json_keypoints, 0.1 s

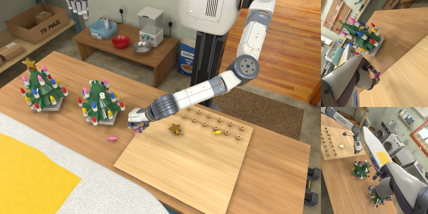R 460 -381 383, 0 0 -100, 83 56 0, 11, tips 15 29 124, 15 66 125, 7 44 75, -10 40 66, -21 39 60. L 651 -48 56, 18 -7 -98, 6 100 -6, 2, tips 15 -35 124, 16 -60 125, 6 -44 69, -10 -41 61, -21 -40 55. Base. Camera 1127 301 843, -59 -31 -74, -46 89 0
{"right": {"points": [459.6, -381.0, 503.2, 447.2, -389.5, 383.1, 472.6, -372.1, 383.2], "thumb": [15.4, 28.9, 124.0], "index": [15.4, 65.5, 125.4], "middle": [6.5, 43.8, 74.5], "ring": [-9.7, 39.9, 66.0], "little": [-21.4, 38.8, 59.7]}, "left": {"points": [629.6, -39.6, 173.4, 651.6, -37.5, 54.9, 650.3, -59.0, 56.3], "thumb": [15.3, -35.3, 123.6], "index": [15.6, -60.0, 124.8], "middle": [6.3, -43.9, 68.5], "ring": [-9.7, -40.8, 60.7], "little": [-21.4, -40.1, 55.1]}, "base": [0.0, 0.0, 0.000]}

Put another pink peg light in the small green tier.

{"right": {"points": [460.0, -381.2, 503.0, 447.5, -389.7, 383.0, 473.0, -372.3, 383.1], "thumb": [15.4, 28.7, 124.0], "index": [14.9, 64.9, 125.5], "middle": [6.5, 43.9, 74.7], "ring": [-9.7, 40.0, 65.4], "little": [-20.9, 39.0, 59.1]}, "left": {"points": [644.4, -42.7, 193.1, 650.5, -49.6, 73.0, 651.3, -69.7, 75.9], "thumb": [16.3, -46.0, 120.6], "index": [17.7, -49.1, 121.6], "middle": [6.3, -43.9, 65.5], "ring": [-9.7, -40.8, 57.7], "little": [-21.4, -41.1, 53.1]}, "base": [0.0, -0.1, 0.000]}
